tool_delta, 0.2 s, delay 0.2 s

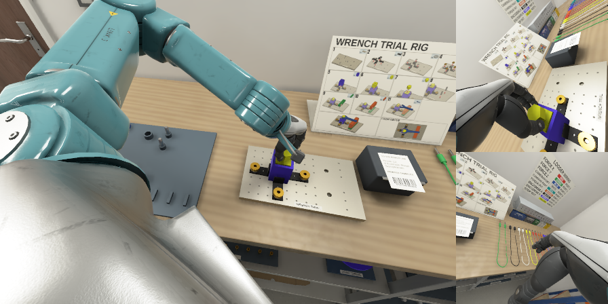R 549 173 21, 0 100 1, 76 -1 64, 96, tips 15 -12 123, 21 106 124, 4 106 125. L 147 402 341, 3 100 4, -72 5 -70, 28, tips 16 -26 124, 24 -69 126, 6 -69 125. Base. Head 50 50. Camera 518, 0 76 65, 100 0 0

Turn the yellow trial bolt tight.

R499500500t500500500m500500500 L500500501500503574485t501486496i499510497m500506497 B500500500 E499500
